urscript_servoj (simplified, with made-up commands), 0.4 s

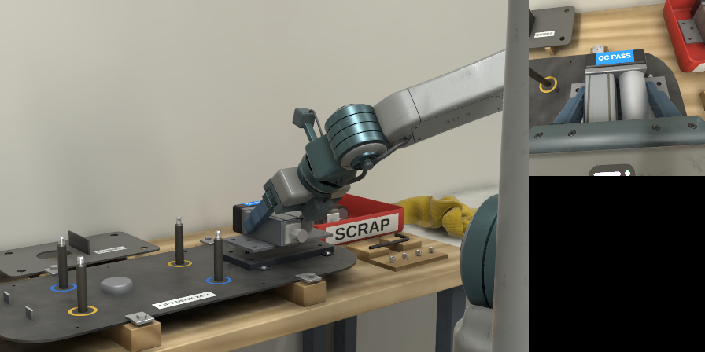R joints 72 60 87 133 57 -45 81, 579 -22 887, 76 10 -65, 13 -99 -1, 78. Torso joints 410. Camera -496 608 1192, 85 -49 -19, -49 -87 0
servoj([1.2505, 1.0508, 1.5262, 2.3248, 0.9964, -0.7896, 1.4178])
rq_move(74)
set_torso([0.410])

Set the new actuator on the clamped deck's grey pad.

servoj([1.2486, 1.0547, 1.5244, 2.3192, 0.9926, -0.7865, 1.4170])
rq_move(97)
